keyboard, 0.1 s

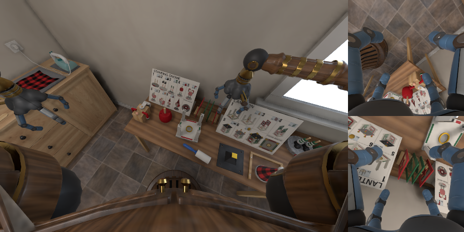R 322 546 441, 1 100 3, -67 -2 74, 133, tips 0 -76 179, 76 0 179, 0 76 179, -76 0 179. L -648 524 335, 0 100 0, -89 0 45, 130, tips 0 75 179, 74 0 179, 0 -74 179, -75 0 179. Base. Head 0 57. Camera 866, 0 84 54, 100 0 0

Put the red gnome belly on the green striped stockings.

R> a28 w7 q1
